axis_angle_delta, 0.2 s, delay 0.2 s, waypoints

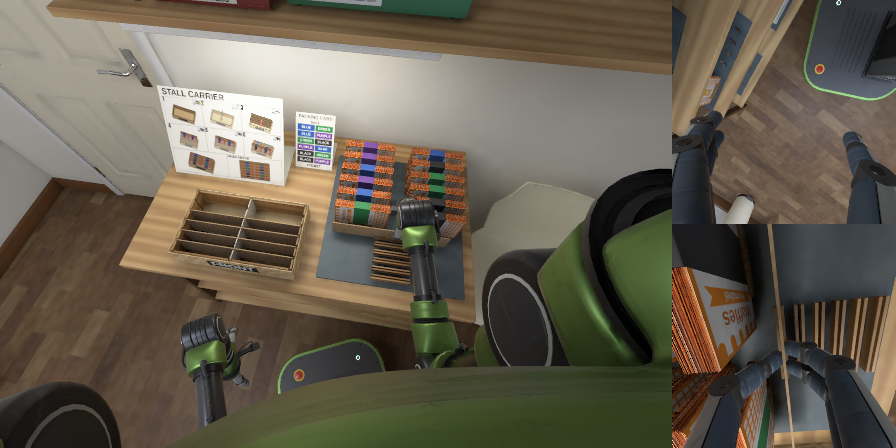R 435 -313 80, 0 0 -100, -91 41 0, 0, tips 0 -8 145, 12 7 147, -12 8 146. L 223 236 -14, 17 2 -98, -98 -10 -17, 126, tips 0 75 145, 12 -74 147, -12 -74 147. Base. Head -15 62. Camera 93 -17 904, 45 -12 -88, -26 -97 0

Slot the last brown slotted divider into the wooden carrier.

right position: 0.1 0.1 6.0; gripper: 0.1; thumb: 0.0 0.8 -0.3; index: 0.0 -0.7 -0.3; middle: 0.0 -0.6 -0.3
left position: 0.0 0.1 0.0; rotation: 0.22 -0.97 0.06 0.3
base: 0.0 0.0 0.0
head: 0.2 -0.1
